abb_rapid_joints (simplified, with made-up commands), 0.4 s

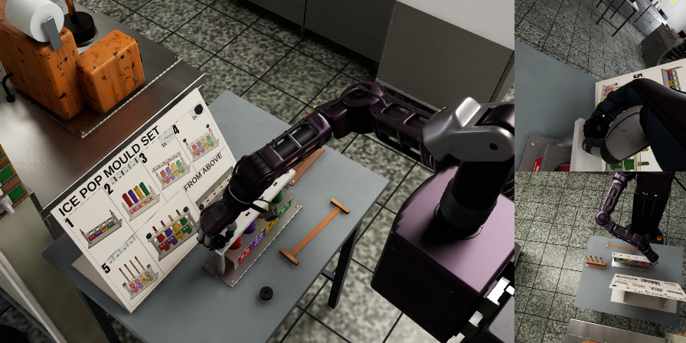R joints 72 17 -96 95 64 -44 12, 447 117 147, 0 0 -100, 31 95 0, 22, tips 13 22 104, 19 58 105, 3 57 105, -10 52 102, -23 54 92. Torso joints 762. Base. Camera -35 510 1220, 41 -44 -80, -72 -69 1
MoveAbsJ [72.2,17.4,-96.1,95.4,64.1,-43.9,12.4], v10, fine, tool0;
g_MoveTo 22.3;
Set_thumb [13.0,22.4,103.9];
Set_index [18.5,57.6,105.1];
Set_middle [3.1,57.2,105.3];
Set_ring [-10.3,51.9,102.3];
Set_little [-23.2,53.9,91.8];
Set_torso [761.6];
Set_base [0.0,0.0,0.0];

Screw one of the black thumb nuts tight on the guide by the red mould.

MoveAbsJ [68.7,17.1,-93.1,100.5,47.1,-53.5,36.5], v60, fine, tool0;
g_MoveTo 7.3;
Set_thumb [19.0,52.2,90.9];
Set_index [17.2,39.6,99.0];
Set_middle [3.8,45.4,100.5];
Set_ring [-10.3,51.8,102.3];
Set_little [-23.1,53.8,91.8];
Set_base [0.2,0.0,0.0];
